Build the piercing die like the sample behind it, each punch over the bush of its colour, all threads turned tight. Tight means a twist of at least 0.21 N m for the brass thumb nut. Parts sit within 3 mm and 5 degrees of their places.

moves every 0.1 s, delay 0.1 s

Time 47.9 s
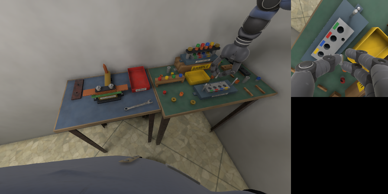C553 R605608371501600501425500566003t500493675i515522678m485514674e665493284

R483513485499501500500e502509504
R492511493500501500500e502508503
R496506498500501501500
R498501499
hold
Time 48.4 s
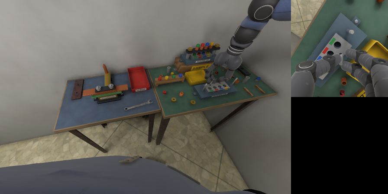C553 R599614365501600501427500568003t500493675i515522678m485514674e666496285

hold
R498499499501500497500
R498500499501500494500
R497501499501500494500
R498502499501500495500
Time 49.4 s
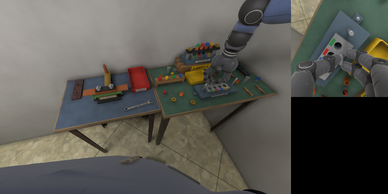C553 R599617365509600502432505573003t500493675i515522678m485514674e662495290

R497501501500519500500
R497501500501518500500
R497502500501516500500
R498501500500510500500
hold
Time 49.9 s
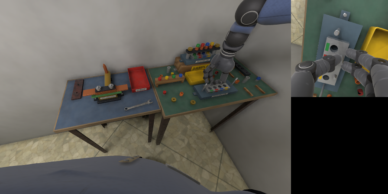C553 R598618366509600499460504591003t500493675i515522678m485514674e661497293

hold
hold
R499501498
R499504498
R499505498
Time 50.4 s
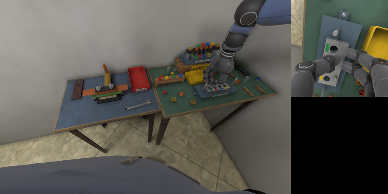C553 R598619365509600499461504592003t500493675i515522678m485514674e662497293

R499504499
hold
hold
hold
hold
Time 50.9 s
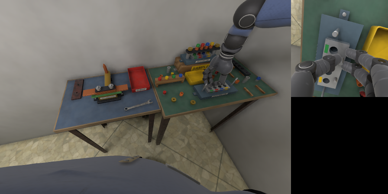C553 R598621365509600499460504592003t500493675i515522678m485514674e662499293

Rt500499500m500485494
Rm500495498
Ri500501500m500501500
Rt500501499i500503500m500503500
Rt500499499i500504500m500504500
R499498499t500497499i500505500m500504500
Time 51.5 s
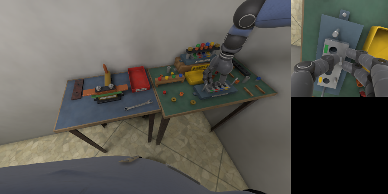C553 R598621365509600499460504592007t500490676i515523678m485516675e662499293

R499494499t500487500i500502500m500508502
R498490499t500488501i500499500m500508503e500495497
R499486501501500504500i500496500m500504503e508498487
R500484504502500508500i500495500m500499502e515504480
R500489511501500507500i500497500m500497500
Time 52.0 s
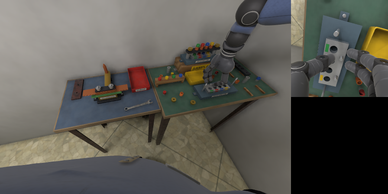C553 R598617365506600500460503592024t500478676i515525678m485525677e663497291

R498495518m500497500
R496500517
R496503512
R498505504
R500506500
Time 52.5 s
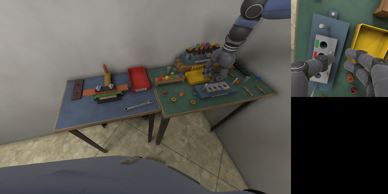C553 R597616373500600500460500592022t500477676i515522678m485521678e663498292

R500507498
R499509499
R499511499e501507503
R499513499e501505502
R499513499501500500500e503508501
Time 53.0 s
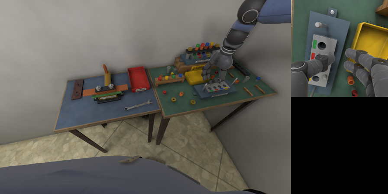C553 R597619373500600500460500592021t500478675i515522678m485521678e663500293

R499511500t500497503
R499503500
R499493501t500496504
R499484500
R498479499t500499501
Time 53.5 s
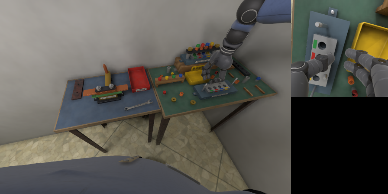C553 R598619373501600499460501592023t500476677i515522678m485521678e662500293

R497484499t500501499
R498493499
Rt500501499
hold
hold
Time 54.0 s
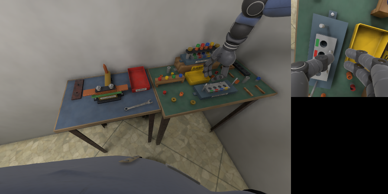C553 R597613373500600501460499592023t500476677i515522678m485521678e663498291

hold
R496495501500499500500t500498500i500502500m500502500
R491492504500497499500e494494505
R481492509501492499500t500499500e486491513
R471493513501486499500
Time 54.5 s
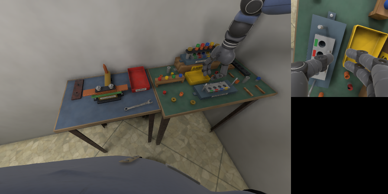C553 R595612375501600501457499590026t500475677i515523678m485523678e661496292

R463496517501479498500
R458499520501474498500e470493531
R457501521501470498500e467492531
R457501520501468498500e466494530
R457504519500467498500e465496530
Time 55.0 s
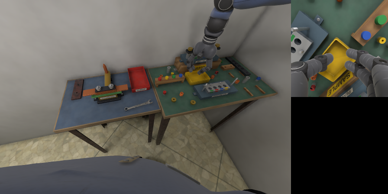C553 R574611385503600503420501561026t500475677i515524678m485523678e646490307

R458506520500468498500e463497530
R459508520501470498500e462499529
R460511519501472497500
R466515516501478498500
R474518512501484499500
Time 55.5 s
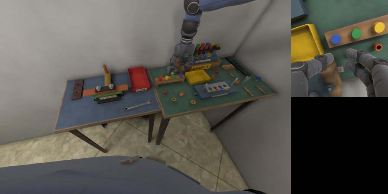C554 R552617396506600505400506507026t500475677i515524678m485523678e625488324

R486516506501490499500
R494511502501496499500
R497506499501499500500
hold
hold
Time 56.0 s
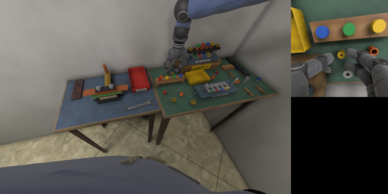C554 R547624399506600507400507495026t500475677i515524678m485523678e618492330

R499499500500500500500
R499500500t500505500i500496500m500496500
R499506500i500495500
R499512500t500506500m500495500e498508505
R499513500t500506500i500495500m500495500
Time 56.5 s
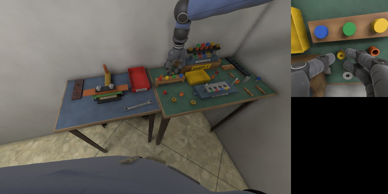C554 R547626399506600507400507495019t500479677i515520678m485520678e618493331

R499508499t500505500i500495500m500495500
Rt500506500i500495500m500495500
R499500499t500500499i500501500m500495500
Rt500503498i500499499m500499499
Rt500506497i500496498m500497498
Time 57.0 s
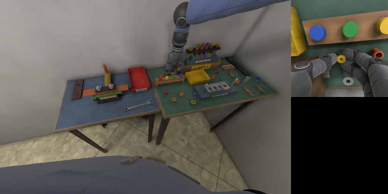C554 R546629399506600507400507495010t500483677i515517678m485515678e617495332

Rt500508497i500494498m500497498
Rt500506498i500496499m500497499
Ri500496499
hold
Ri500495499m500496499
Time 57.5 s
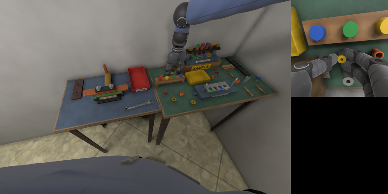C554 R547629399506600507400507495008t500485676i515516678m485515678e617495332

R499497499
R500492499500499500500i500495498
R501484499m500496498
R506473496499497500500
R514466493499494500500t500506498i500495498m500495498e511480483
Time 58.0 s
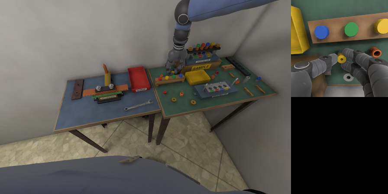C554 R547625399506600506400506493008t500485676i515516678m485515678e618493330

R527468488499492500500i500494498e521480476
R537474483498490500500e530485471
R543482481498489501500e533490469
R544489480498488501500e533494470
R546493480498487500500e533497470
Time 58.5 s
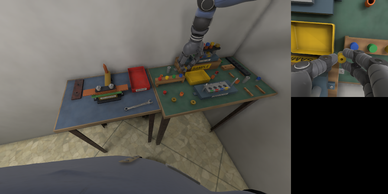C553 R566611391504600505403505475007t500485676i515516678m485515677e631483316

R546495479498486500500e531499470
R545498479498486500500e536510471
R545500479498486500500e539520472
R546502479498487500500
R546503479498488500500
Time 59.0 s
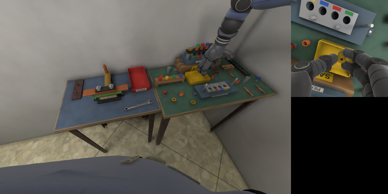C553 R592610380502600503414503450007t500485676i515516678m485515677e651486298

R545504480499488500500e525507470
R544505480499489500500e524507469
R541506481499491500500e521509472
R536507483499493500500
R524506489
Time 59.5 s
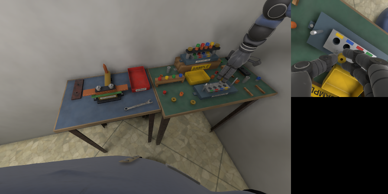C553 R617614369500600501426501433007t500485676i515516678m485515677e666490280

R514506493499498499500e510514495
hold
R500500499
hold
hold
R499500499503500501500e508512494
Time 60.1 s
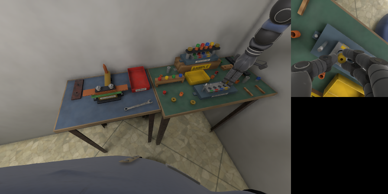C553 R622617367500600500428500431007t500485676i515516678m485515677e670494275

R500503499505500501500e514519488
R501504499
R500503500e507514498
R498502500
R499503499
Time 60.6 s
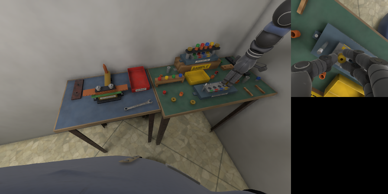C553 R623618367499600505428503431007t500485676i515516678m485515677e674500272

R499503500
R499503499
R499501499
hold
hold
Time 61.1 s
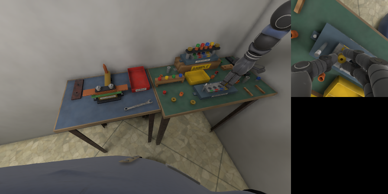C553 R623621367499600505428503431007t500485676i515516678m485515677e675502273

R498498500500487501500
R498497501500473500500
R499497500500469500500e498496501
R498497500500471500500
R498498500500482500500
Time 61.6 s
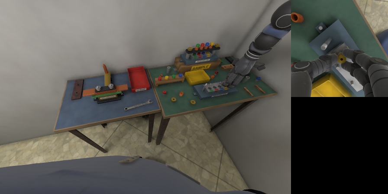C553 R623621367497600504458502409007t500486676i515516678m485515677e674501273

R498500500
hold
R499499499
hold
hold
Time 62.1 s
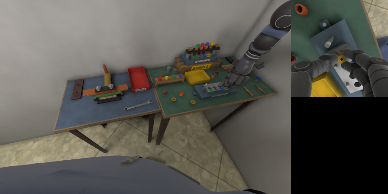C553 R622621367497600503468502405007t500486676i515516678m485515677e674501273

R498497500500486500500
R498496500500472500500
R497496500500469499500e502508503
R497497500501471499500
R499499499500482500500
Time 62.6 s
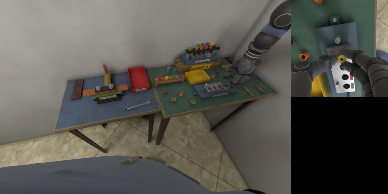C553 R622621367496600502506502400007t500486676i515516678m485515677e674501274

R499500499
R499500499500499500500
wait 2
Rt500503499i500497499m500497499
Rt500499500i500500501m500500501
Rt500498500i500502500m500502500
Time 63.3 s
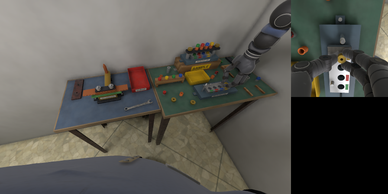C553 R622621367496600502517502401009t500484676i515516678m485515678e674502274

Rt500497500i500503500m500503500
Rt500497500i500504500m500504500
Rt500494500i500507500m500507500
Rt500494500i500505500m500507500
Ri500502500m500504500
hold
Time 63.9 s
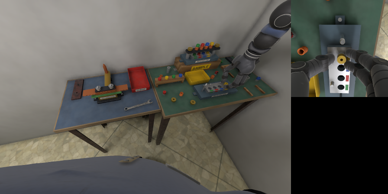C553 R622621367496600502516502401023t500477676i515523678m485522678e674502274

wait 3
R499496500
R499492500
R498488498500500499500
R498486497499500496500
R499487491499500496500
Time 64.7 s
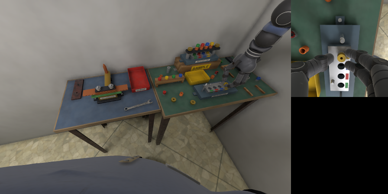C553 R622618367496600502516502401024t500476676i515522678m485523678e674501273

R501491480
R502497478
R501501488
R499506498
R498511502
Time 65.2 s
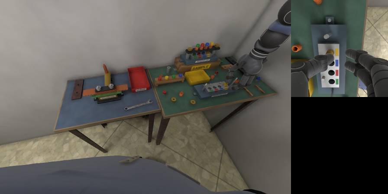C553 R623616360500600501516501401024t500476676i515522678m485523678e675500269

R499514502e499505507
R499518501
R499517501
R500514499t500494503
R500507497t500491505
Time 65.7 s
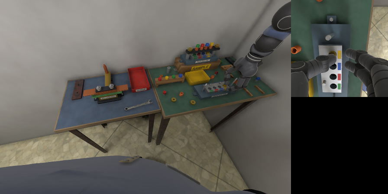C553 R623620362500600503516503401018t500482673i515522678m485523678e676502271

R501496496t500489506
R501486496t500489506
R499479496t500491504
R498480496t500501500
R498489498t500504498
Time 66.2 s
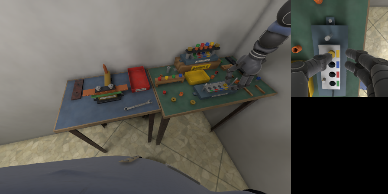C553 R623615360500600501516501401029t500471679i515522678m485523678e675500269

hold
hold
hold
Rt500501500
R499497499t500498500i500503500m500502500
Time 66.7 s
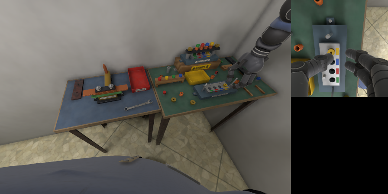C553 R623613360500600501516501401025t500475677i515522678m485523678e675499269

R500491500500503499500
R503485501500508499500e498494497
R514482505500517499500e500495494
R527482510501526499500e503500493
R534488513501533499500e504505496
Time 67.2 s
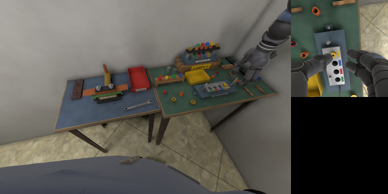C553 R628607362501600501497501400029t500473677i515525678m485525678e675496267

R536496514501538499500e504508499
R535501513501539499500e504510501
R533502512501539499500e504511502
R531504511501540498500e503511504
R530505511502540498500e502510505
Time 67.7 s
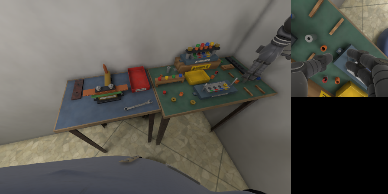C553 R648606370502600501431502428029t500473677i515525678m485525678e676500266

R530505511502539498500
R529506511502539499500
R529508511503539499500
R529508511503539498500e501512508
R529508511503539498500e500510509
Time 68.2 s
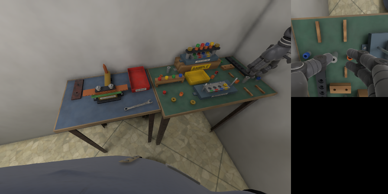C553 R665611376504600502400504496029t500473677i515525678m485525678e678506268

R530508512503539499500e500513510
R533511512503540499500e500515511
R535512513503539499500e500517512
R535513513503534499500e499517513
R532514511503529499500e498515514
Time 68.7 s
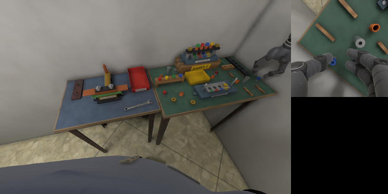C553 R684618383506600502425503566029t500473677i515525678m485525678e678512274

R522513508502519498500e499514509
R511510503502509498500e500511507
R503504501501503499500
hold
hold
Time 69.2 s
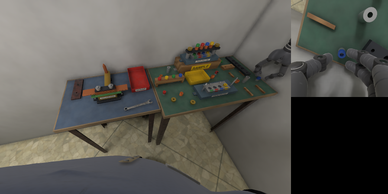C553 R692623387508600502444502583029t500473677i515525678m485525678e677517277

hold
R498506499t500505500i500496500m500496500
R497513499t500506500i500495500
R498512499t500506500i500495500m500496500
R498506499t500506500i500495500m500496500
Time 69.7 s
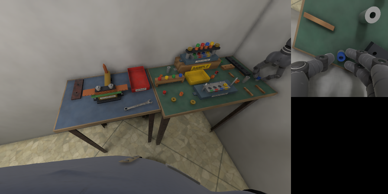C553 R692628387508600502443502582021t500478677i515522678m485522678e677518278

Rt500506500i500495500m500496500
R499499499t500506500i500495500m500496500
Rt500506500i500495500m500496500
Rt500501500i500495500m500499500
Rt500503498i500498499m500499499
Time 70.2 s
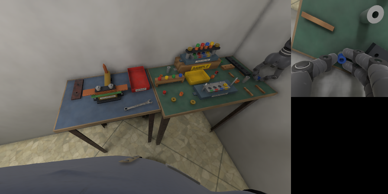C553 R692629387508600503443502582010t500485678i515516678m485518678e678519278

Rt500506497i500497498m500496498
Rt500508496i500496497m500495498
Rt500506498i500497499m500496499
hold
R498497499
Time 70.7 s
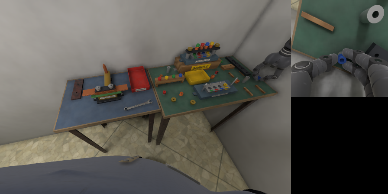C553 R692629387508600503443502582008t500486676i515515678m485518678e678519278

R498491499i500496498
R497484499m500495498
R491475497i500495498
R482469494500499501500i500496499
R471466492499497501500t500506498e496478495
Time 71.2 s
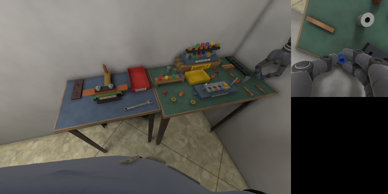C553 R689621386508600503443502582008t500486677i515515678m485518678e678517276

R464470489499497501500i500495498m500494498e494472495
R459473488499496501500t500507497e496479494
R456478487499496502500e495480495
R455481487499496502500e493477496
R454483486499495501500e495484497
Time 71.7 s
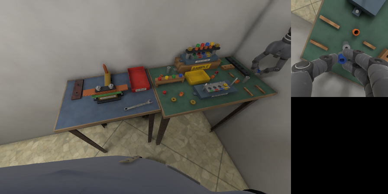C553 R669608380506600503437502578008t500486676i515515677m485518678e676504271

R453485486499495501500e498493498
R452488486499496502500e498495499
R452491486499496502500e494487501
R452494486499495502500e491482502
R451497485499495502500e493488504
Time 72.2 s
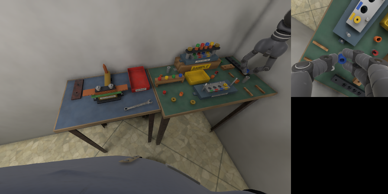C553 R643602372505600502431501572008t500486676i515515677m485518678e674496269

R451502485499496502500e496497506
R454508486499496502500e497502509
R457516487499496502500e498506511
R466523490499497502500e500511512
R476527493499498502500e502515511
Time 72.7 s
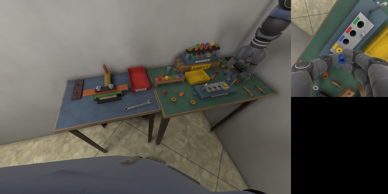C553 R619607365503600501425501566008t500486676i515515677m485518678e671492273

R487524496e503514507
R496516498500499501500
R498507499
hold
hold
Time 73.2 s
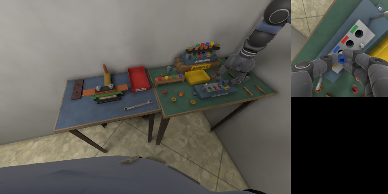C553 R614617363501600501424500565008t500486676i515515677m485518678e671497277

hold
R499499498503500499500
R498500497506500497500
R498501496506500497500
R498502497504500498500
R499503499
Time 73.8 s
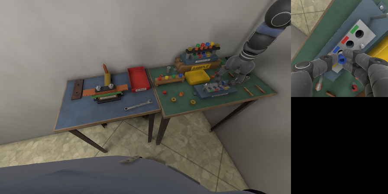C553 R614617363504600507424498565008t500486676i515515677m485518678e672498274

R499503500
R499503499
R498503499
R498503499
R499503499
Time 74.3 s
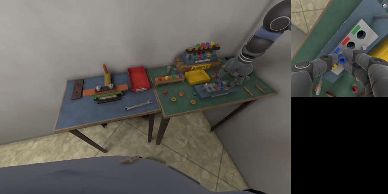C553 R614620363504600508424498565008t500486676i515515677m485518678e673499274

R499502499
hold
hold
Rt500505498i500497499m500495498
Rt500502500i500499500m500498500
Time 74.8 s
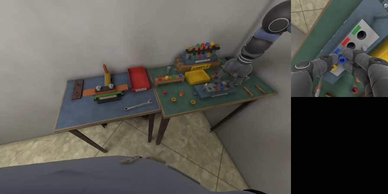C553 R614621363504600509424498565008t500486676i515515677m485518677e673500275

Rt500499500i500501500m500501500
Rt500498500i500502500m500502500
Rt500497500i500504500m500504500
Rt500496500i500505500m500504500
Rt500492500i500507500m500506500
Ri500504500m500503500
Ri500502501m500500501
